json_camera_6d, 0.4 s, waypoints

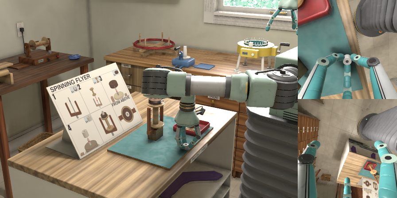R 621 -316 1746, 0 94 35, -67 27 -70, 142, tips 0 -82 147, 71 41 147, -71 41 147. L 147 178 1528, 1 94 35, 95 11 -30, 19, tips 0 17 147, 15 -8 147, -15 -9 147. Base. Camera 745, 0 -93 -36
{"right": {"position": [0.621, -0.316, 1.746], "rotation": [0.745, 0.235, -0.624, -0.667, 0.265, -0.696], "gripper": 0.142, "thumb": [0.000, -0.082, 0.147], "index": [0.071, 0.041, 0.147], "middle": [-0.071, 0.041, 0.147]}, "left": {"position": [0.147, 0.178, 1.528], "rotation": [0.319, -0.337, 0.885, 0.948, 0.107, -0.301], "gripper": 0.019, "thumb": [0.000, 0.017, 0.147], "index": [0.015, -0.008, 0.147], "middle": [-0.015, -0.009, 0.147]}, "base": [0.000, 0.000, 0.000]}

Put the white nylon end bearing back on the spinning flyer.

{"right": {"position": [0.620, -0.316, 1.746], "rotation": [0.745, 0.235, -0.624, -0.667, 0.264, -0.697], "gripper": 0.142, "thumb": [0.000, -0.082, 0.147], "index": [0.071, 0.041, 0.147], "middle": [-0.071, 0.041, 0.147]}, "left": {"position": [0.141, 0.125, 1.512], "rotation": [0.324, -0.337, 0.884, 0.946, 0.108, -0.306], "gripper": 0.001, "thumb": [0.000, 0.006, 0.142], "index": [0.002, -0.001, 0.140], "middle": [-0.002, -0.001, 0.139]}, "base": [0.000, 0.000, 0.000]}
